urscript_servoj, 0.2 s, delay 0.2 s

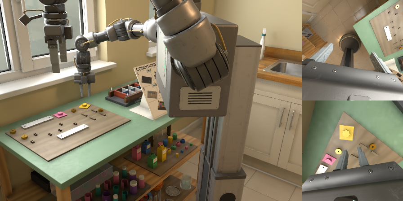R joints 76 65 -94 72 -72 0 3, 472 -597 102, 0 0 -100, -100 -5 0, 28. L joints 150 -3 -135 104 -29 48 -160, 455 34 452, 0 0 -100, 0 -100 0, 110. Torso joints 872. Base. Camera 261 920 693, -9 -92 -38, -100 9 2
servoj([1.3234, 1.1425, -1.6413, 1.2496, -1.2581, 0.0000, 0.0568]) # right
rq_move(191) # right
servoj([2.6194, -0.0531, -2.3483, 1.8140, -0.5091, 0.8449, -2.7994]) # left
rq_move(0) # left
set_torso([0.872])
set_base([0.000, 0.000, 0.0000])

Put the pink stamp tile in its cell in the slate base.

servoj([1.3311, 0.8034, -1.6645, 0.8131, -1.2644, 0.0599, 0.0410]) # right
rq_move(158) # right
servoj([2.6199, -0.0511, -2.3485, 1.8163, -0.5087, 0.8440, -2.7997]) # left
set_base([0.000, 0.000, 0.0005])
